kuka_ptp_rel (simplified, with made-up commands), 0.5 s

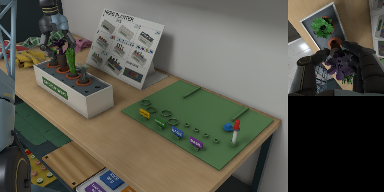R joints -28 43 -6 71 0 65 78, 808 322 170, 4 -5 -100, 59 -81 7, 37, tips 0 -30 176, 30 24 177, 0 30 178, -30 26 177. Torso joints 503. Base. Camera -190 -374 662, 81 27 -51, 31 -95 0

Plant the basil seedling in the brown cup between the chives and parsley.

PTP_REL {A1 0.10, A2 1.21, A3 0.65, A4 -0.43, A5 -0.92, A6 -0.24, A7 0.80}
GRIP(21.8)
SET_thumb({thumb_x 0.0, thumb_y 0.7, thumb_z -0.1})
SET_middle({middle_x 0.0, middle_y -0.9, middle_z 0.1})
SET_ring({ring_x 0.0, ring_y -1.0, ring_z -0.1})
SET_torso({t1 1.0})
